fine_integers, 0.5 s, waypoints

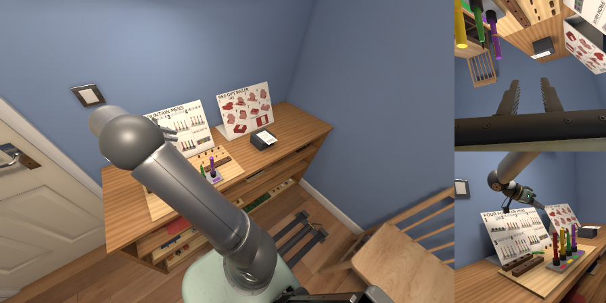R 549 29 271, -19 -84 -50, 95 -29 14, 31. Base. Camera 0 107 690, 59 -37 -71, -53 -85 0
54851,2917,27075,18654,12660,-9440,3052,0,0,0

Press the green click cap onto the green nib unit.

59359,795,7932,25581,11099,-7673,3052,6,16,0
